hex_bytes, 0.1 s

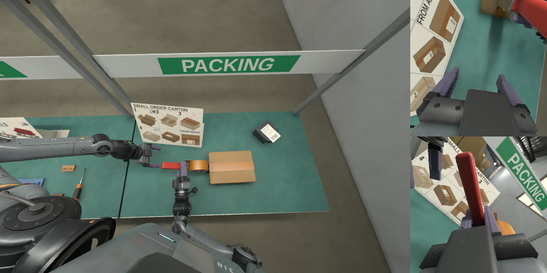R -122 726 122, -6 0 100, 58 -81 3, 26. L -267 764 169, 50 87 2, 5 0 -100, 88. Base. Head 22 69. Camera 1728, 0 93 36, 100 0 0

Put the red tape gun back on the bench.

7CD7E98047F47F0821FFF8008008008008008000F0800800800800800
